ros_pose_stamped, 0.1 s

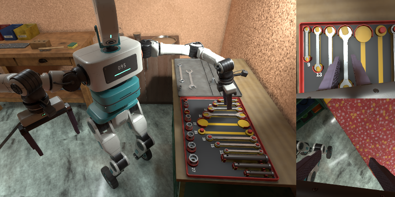R 299 -411 258, 0 0 -100, 0 -100 0, 128. L 566 381 97, 17 19 -97, 77 -64 1, 30. Base. Camera 860 -439 787, -60 50 -63, 67 74 -5
right_pose: {position: {x: 0.2988, y: -0.4112, z: 0.2580}, orientation: {x: -1.000, y: 0.000, z: -0.001, w: 0.000}}
right_gripper: {position: 0.1280}
left_pose: {position: {x: 0.5657, y: 0.3809, z: 0.0967}, orientation: {x: -0.897, y: -0.422, z: -0.118, w: 0.050}}
left_gripper: {position: 0.0303}
base: {forward: 0.0000, left: 0.0000, turn_left: 0.000}

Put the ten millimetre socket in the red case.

right_pose: {position: {x: 0.2987, y: -0.4112, z: 0.2580}, orientation: {x: -1.000, y: 0.000, z: -0.001, w: 0.000}}
left_pose: {position: {x: 0.5255, y: 0.4245, z: 0.0969}, orientation: {x: -0.899, y: -0.427, z: -0.092, w: 0.047}}
